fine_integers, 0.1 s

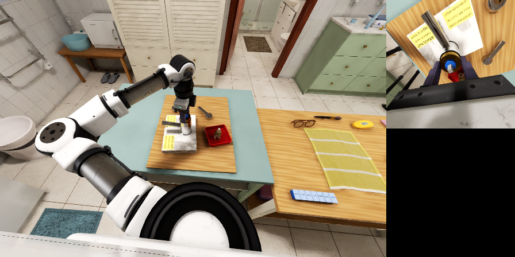R 670 80 156, 0 0 -100, 99 -16 0, 48. Camera 244 7 624, 61 6 -79, 9 -100 0
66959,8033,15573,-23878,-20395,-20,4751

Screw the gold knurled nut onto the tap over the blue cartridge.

66966,8081,15573,-28245,-13619,85,3752
